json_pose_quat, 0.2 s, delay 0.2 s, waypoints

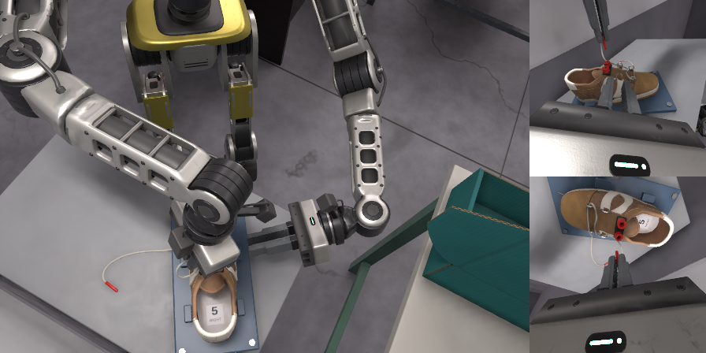R 575 -79 1009, 11 -24 -96, 95 31 3, 5. L 558 30 953, -1 -98 -20, -90 9 -43, 16. Base. Camera 728 -59 1647, -38 18 -91, 22 97 9
{"right": {"position": [0.575, -0.079, 1.009], "rotation": [0.117, 0.582, 0.802, -0.064], "gripper": 0.005}, "left": {"position": [0.558, 0.030, 0.953], "rotation": [0.339, 0.409, -0.657, 0.535], "gripper": 0.016}, "base": [0.000, 0.000, 0.000]}

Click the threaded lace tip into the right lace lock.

{"right": {"position": [0.581, -0.062, 0.999], "rotation": [0.138, 0.571, 0.804, -0.096], "gripper": 0.000}, "left": {"position": [0.559, 0.031, 0.954]}}
